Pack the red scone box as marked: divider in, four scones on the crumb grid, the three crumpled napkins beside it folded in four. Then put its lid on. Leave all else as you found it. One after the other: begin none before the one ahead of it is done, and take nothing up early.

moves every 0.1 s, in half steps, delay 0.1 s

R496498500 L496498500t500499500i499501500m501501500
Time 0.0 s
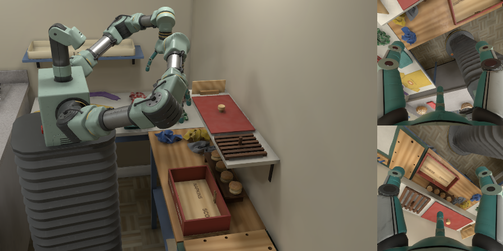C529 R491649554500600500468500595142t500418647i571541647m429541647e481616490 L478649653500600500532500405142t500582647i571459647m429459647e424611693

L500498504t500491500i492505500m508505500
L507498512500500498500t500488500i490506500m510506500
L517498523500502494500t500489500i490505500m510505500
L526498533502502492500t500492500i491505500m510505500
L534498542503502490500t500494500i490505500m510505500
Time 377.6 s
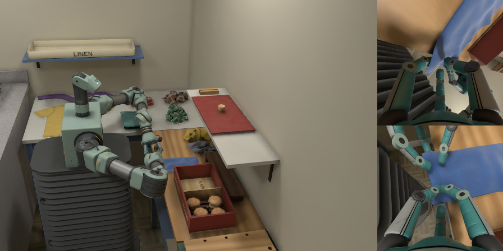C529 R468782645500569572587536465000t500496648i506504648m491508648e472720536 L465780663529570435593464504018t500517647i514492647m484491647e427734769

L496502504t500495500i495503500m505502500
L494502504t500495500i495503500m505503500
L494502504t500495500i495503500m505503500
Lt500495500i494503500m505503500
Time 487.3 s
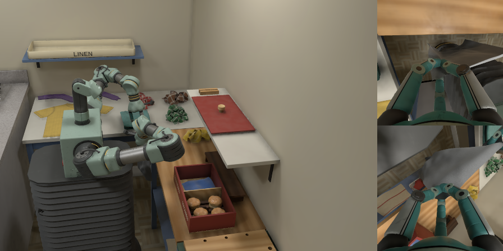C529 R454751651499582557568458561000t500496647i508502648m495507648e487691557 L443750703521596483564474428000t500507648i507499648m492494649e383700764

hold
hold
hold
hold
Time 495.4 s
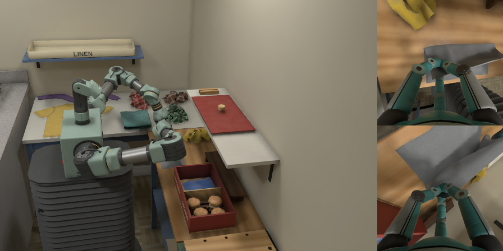C529 R492763658527582550560445558000t500496647i508501648m495507648e490696562 L481763710541590488559463428000t500507648i507499648m492494649e402700761

R465532490 L471530491500500502500
R467534490497500503500 L475534492
R471536491 L477534493500500502500
R477536495498500502500 L481534494
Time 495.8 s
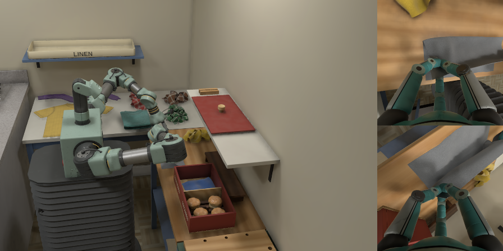C529 R485770657526583549561446559000t500496647i508501648m495507648e491700564 L476770709540591488560464428000t500507648i507499648m492494649e400704762

R482534496498500502500 L485530494500500502500
R487526495 L491524496
R491518496 L494516499
R495510497 L497508497
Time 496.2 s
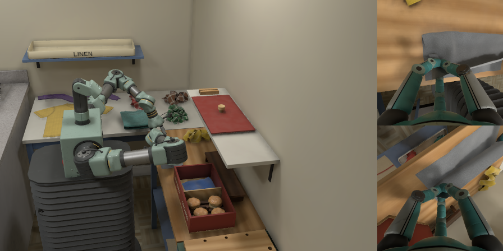C529 R483775656525584548561448560000t500496647i508501648m495507648e492703566 L474775709539591487560464428000t500507648i507499648m492494649e400706762

hold
hold
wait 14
R498498498498500498500 L498498498502500498500
R497498497499500494500 L497498497503500495500
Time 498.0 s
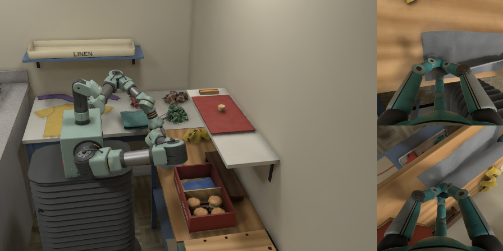C529 R483776656525584548561448560000t500496647i508501648m495507648e492704566 L474776709539591488560464428000t500507648i507499648m492494649e400706763

R497498497498502489500 L497500497504500491500
R496500499499504487500 L494500499504498484500
R496500499499504485500 L494500499504498481500
R496502499500504484500 L494500499507498479500
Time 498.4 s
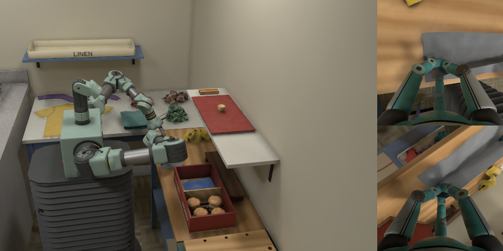C529 R483776657531583547558444559000t500496647i508501648m495507648e492702569 L474776709546588490557461428000t500507648i507499648m492494649e398708763

R496500499500504484500 L495500497506498481500
R496500499499504485500 L497500495506498483500
R497500497500504490500 L497500497503498486500
R497500497500502492500 L497500497503498488500
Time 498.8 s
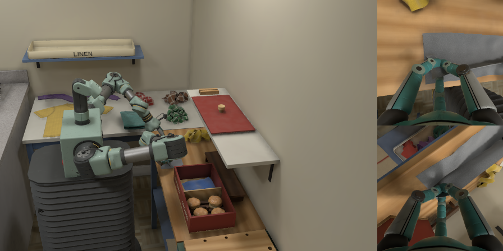C529 R483777657539580546555440558000t500497647i508501648m495507648e491702573 L473776709555583493554458427000t500506648i507499648m492494649e397710764

hold
hold
L498496498
hold
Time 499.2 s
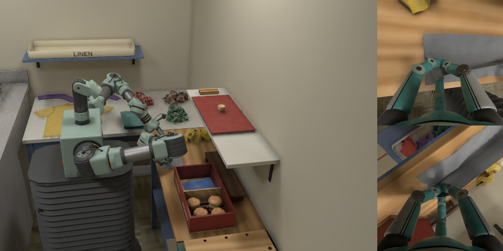C529 R483777656541579546553438558000t500497647i508501648m495507648e491701575 L473777709558581494553457427000t500506648i507499648m492494649e396712764

hold
R498496500t500522485i470486476m527480476 Lt500475484i471514477m531520475
R498494498t500511491i480492484m517486485 L498494498t500486490i481508485m521514484
Rt500489499i501504495m496498495 Lt500509498i502496496m499501495
R498494498t500473501i516513498m480507498 L500492498t500525501i518487499m483492498
R498494498t500476501i519515500m478509500 L500492500500500502500t500522499i521484500m480490498
R500492498t500481500i518512502m481510502 Lt500517500i519487502m481490501
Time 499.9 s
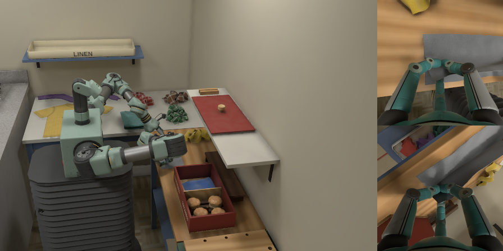C529 R483776656541579546553438558008t500486646i510504644m491507645e491701575 L473776709558581494553457427008t500515647i509496645m490494646e396712764

R500492498500500502500t500494499i509505501m491505501 Lt500505499i509494501m491495501
Ri502501500m498501500 L498494498i502499500m498498500e505490497
R499494496 L498492498
R499494496 L498492498
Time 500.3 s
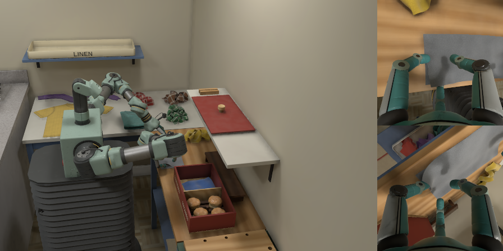C529 R483775657541579545554439558046t500469646i527515646m473516647e491700574 L474776709557582494554457427046t500531647i527484647m473484647e396710764

L498492498
R500494498 L498494500
R500494498 L500492500
R500492498 L500492500500500502500
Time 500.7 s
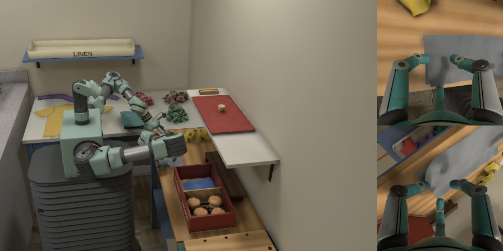C529 R483775656541579545554439558045t500469646i526515646m473516647e491700574 L474775709557582494554457427045t500531647i527485646m474484646e395710764

hold
R498494498 L498494498
hold
R498496498
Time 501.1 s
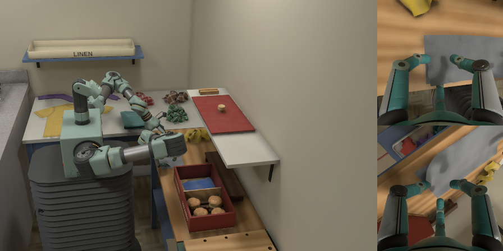C529 R483774656541579545554439558045t500469646i526515646m473516647e491699574 L474774709556582494554457428045t500531647i527485646m474484646e395709764

hold
hold
R496498489501500504500 L494498499502502502500
R494500480503502507500 L488500499501502506500
R491500469506504512500 L482504500499504512500
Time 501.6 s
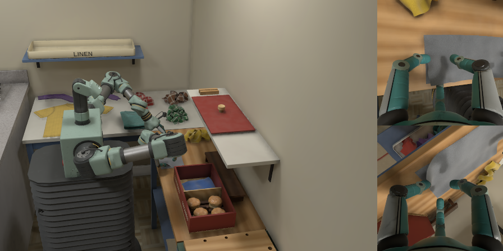C529 R483774655539580546555440558045t500469646i526515646m473516647e491699572 L473774709555583493554458427045t500531647i527485646m474484646e395709764

R488500462507506516500 L474504498498504516500
R487496458509510525500 L468504497497506520500e493506503
R487492460510512529500 L464502496499506522500e495506503
R487490466511516531500 L466502496501506523500e504500499
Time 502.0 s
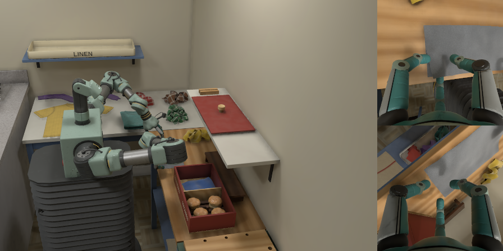C529 R481774649532582548565445552045t500469646i526515646m473516647e491703561 L468775709546588491556463426045t500531647i527485646m474484646e394710764

R486490472512520529500 L472498498503508523500
R485488476512522529500 L485490494505510522500
R484486480514522528500 L496482489508514518500
R486486482514522528500 L504474482509516516500
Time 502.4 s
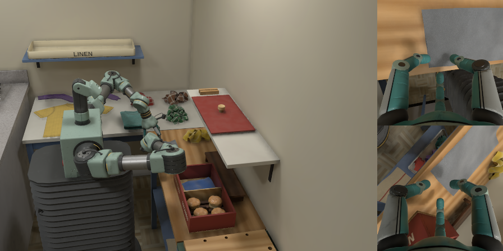C529 R478773645524583550578453541045t500469646i526515646m473516647e491706554 L464775709535593491556471423045t500531647i527485646m474484646e395708764

R488488483513520525500 L507468479509516514500
R491492488508514518500 L504474484
L500484492503506505500
hold
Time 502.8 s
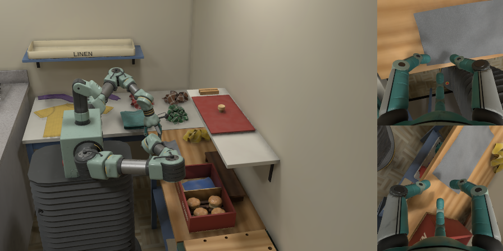C529 R477771643518583553588462529045t500469646i526515646m473516647e490710547 L465771706527596493552479417045t500531647i527485646m474484646e402702761

L498498500
hold
hold
hold
R495494493506508510500t500491500i508505500m492504500 L502490490505506505500t500508500i507496501m492496501
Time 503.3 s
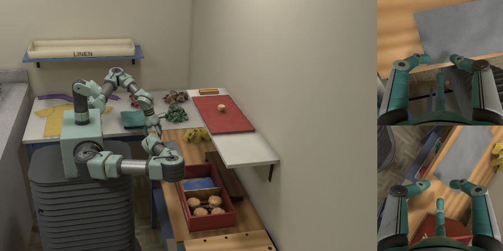C529 R476771643518583553588462529045t500469646i526515646m473516647e490710547 L465771706527596492551479417045t500531647i527485646m474484646e402702761

R490490490510516519500t500483500i515509500m485508500 L506484481508512510500t500517500i515492501m485492501
R487488485512522527500m486508500 L512482474509518512500t500518500i516491500m484491500
R488490483512522527500t500491500i509505500 L514488473508520512500
R489492483512522527500 L516492473506522510500
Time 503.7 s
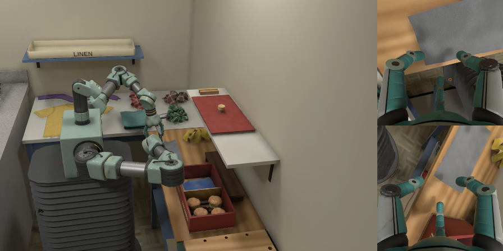C529 R475770641514582556594471519075t500454646i539523646m461522647e489713543 L466769703521598495546485412077t500547647i540477647m460477647e407698759

R489496483512522527500 L518494473506524510500
R489496483512522527500 L523492472506524508500
R489500483512524529500 L525494473506524510500
R491500484510524529500e487526466 L527494471506522510500
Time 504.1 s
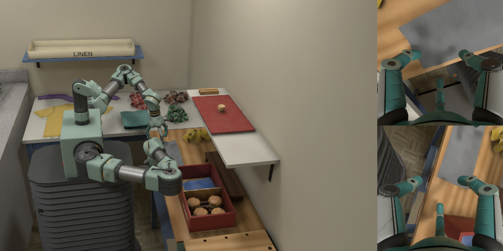C529 R473769639508579561599488503079t500452646i541524646m459524647e487719535 L470769699514599496532492406084t500550647i543475647m457475646e417694753

R492502482510524529500 L527496471506522510500
R492502482510524527500 L527496471506522508500
R492504482510524527500 L527496471506524508500
R492504482510524527500 L525496473505524507500
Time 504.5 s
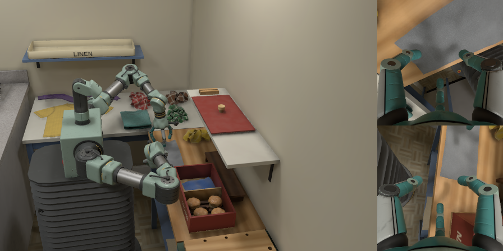C529 R472770636504576564599503490079t500452646i541524646m459524647e485723531 L475768695509600498522496402084t500550647i543475647m457475646e424692748

R494506482510524527500 L525498473504524509500
R494508482510524527500 L524504475502522509500
R494510482508524527500 L524510475503522507500
R495510485508522527500 L522514476503522507500
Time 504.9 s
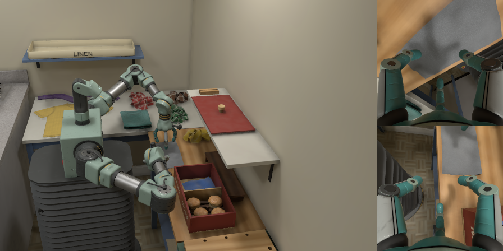C529 R471772633501573569594522474079t500452646i541524646m459524647e481730523 L480769689503600499506499400084t500550647i543475647m457475646e434690741

R495508487507520522500 L519514480501520504500
R496506489506516518500 L514512485501514504500
R495504493506510512500 L510508490500510502500
R497502495503506507500
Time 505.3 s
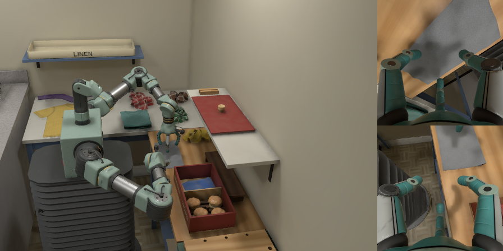C529 R471773631500570572588534466079t500452646i541524646m459524647e478734519 L483772686500600500496500400084t500550647i543475647m457475646e439691737

hold
L498498500
L498498500
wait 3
R497498503
L498498502
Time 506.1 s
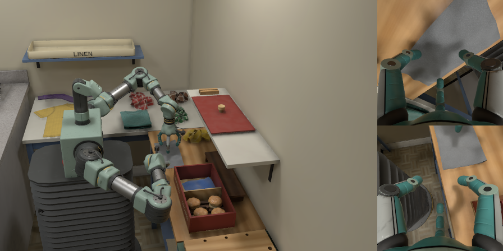C529 R470773631500570572587536465079t500452646i541524646m459524647e477735519 L483772686500600500495500400084t500550647i543475647m457475646e439691737

hold
hold
hold
L498502500
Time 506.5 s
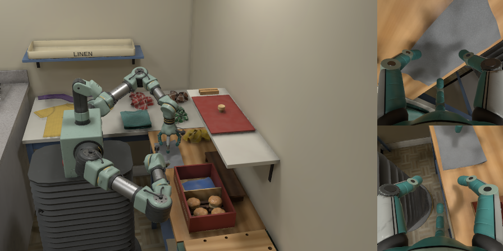C529 R470773631500570572587536465079t500452646i541524646m459524647e478735519 L483772686500600500495500400084t500550647i543475647m457475646e439691737

L498506500
L498514500
L498520498
L498526498
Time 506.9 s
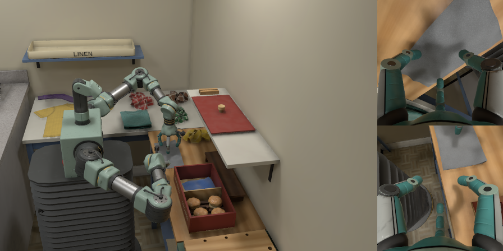C529 R470773631500569572587536465079t500452646i541524646m459524647e478735519 L483774686500600500495500400084t500550647i543475647m457475646e439692737

L498530498
L497528497e512512492
R498496502 L498526498e512510492
L498518498e510508494
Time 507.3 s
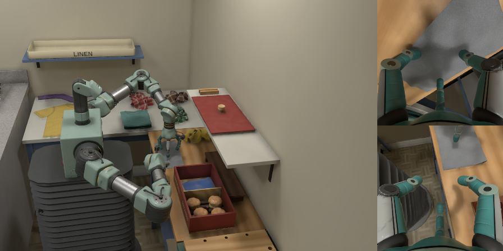C529 R470774631500570572587536465079t500452646i541524646m459524647e478735519 L483780686500600500495500400084t500550647i543475647m457475646e441695736

L498512500e507512497
L498506500
hold
R498498500
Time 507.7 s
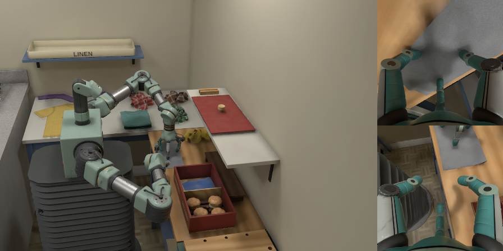C529 R470773631500570572587536465079t500452646i541524646m459524647e478735519 L483782686500600500495500400084t500550647i543475647m457475646e442696736

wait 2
L498498500500496500500
L499498496500492500500
L500498492500486500500
L501498488500482500500
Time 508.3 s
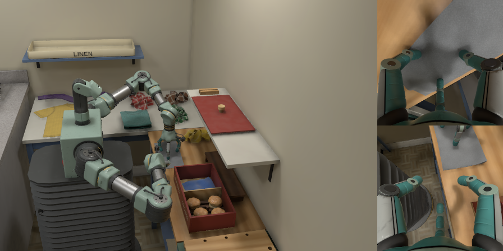C529 R470773631500570572587536465079t500452646i541524646m459524647e478735519 L483782685500600500498500400084t500550647i543475647m457475646e442696736

L503498486500478500500
L503498486500474500500
L503498486500472500500
L504496484500472500500
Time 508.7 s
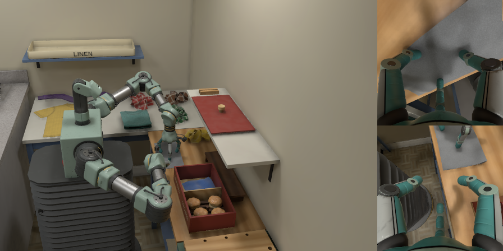C529 R470773631500570572587536465079t500452646i541524646m459524647e478735519 L484782683500600500514500401084t500550647i543475647m457475646e444697735

L504496484500472500500
L504496484500472500500
L502498484500472500500
L502498484500472500500
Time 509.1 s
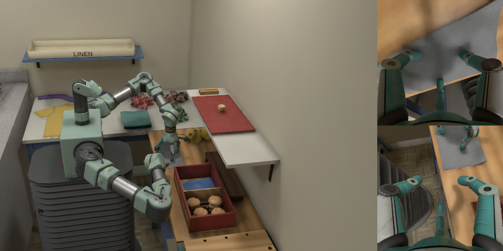C529 R470773631500569572587536465079t500452646i541524646m459524647e478735519 L485781680499600500530500405084t500550647i543475647m457475646e445697733

L502498484500472500500
L503498486500474500500
L502498490500482500500
hold
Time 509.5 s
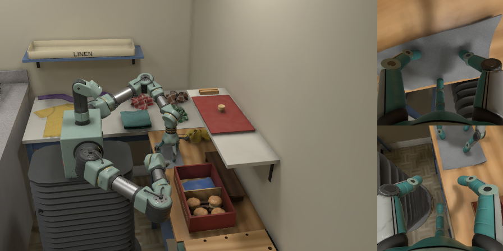C529 R470773631500569572587536465079t500452646i541524646m459524647e478735519 L486782678499600500544500410084t500550647i543475647m457475646e447698731

hold
hold
L497496503500504498500
L495494505500510498500
L493492511500518500500
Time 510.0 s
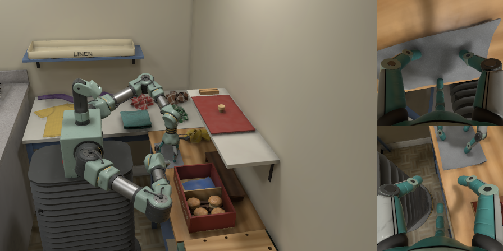C529 R470773631500569572587536465079t500452646i541524646m459524647e478735519 L486781678500600500543500410084t500550647i543475647m457475646e447698731

L493492513500524500500
L492492517500530500500
L492494519500532500500
L491494521500534500500
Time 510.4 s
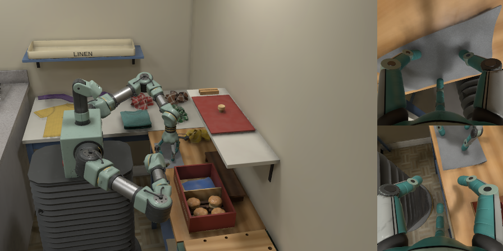C529 R470773631500569572587536465079t500452646i541524646m459524647e478735519 L485780680500600500528500404084t500550647i543475647m457475646e445697733

L493496523500536500500
L493498523500536500500
L491500523500536500500
L492500519500532500500
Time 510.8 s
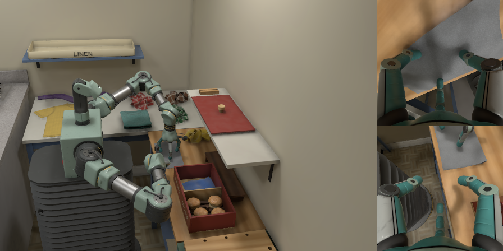C529 R470773631500569572587536465079t500452646i541524646m459524647e478735519 L484780684500600500510500400084t500550647i543475647m457475646e443696735

L493502513500526500500
L497506505500516500500
L498508502500508500500
L498506500
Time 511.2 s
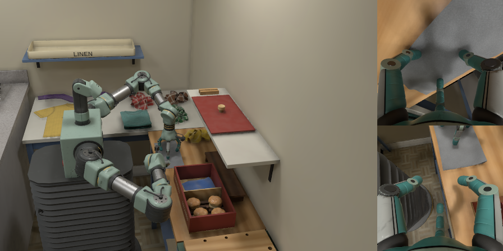C529 R470773631500569572587536465079t500452646i541524646m459524647e478735519 L483782686499600500495500400084t500550647i543475647m457475646e442697737

L498502500
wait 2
L498500498500498500500
L498500498500494500500i501500500
L499500496500490500500m499500500
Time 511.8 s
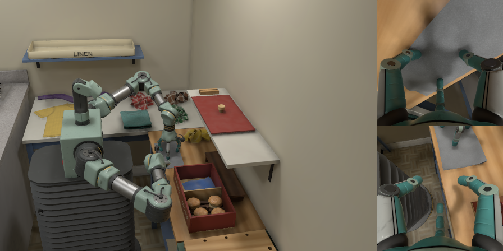C529 R470773631500569572587536465079t500452646i541524646m459524647e478735519 L483782686500600500495500400084t500550647i543475646m457475646e442697736

L500500492500486500500
L500500490500482500500
L503500488500480500500
L503500488500478500500i500500501
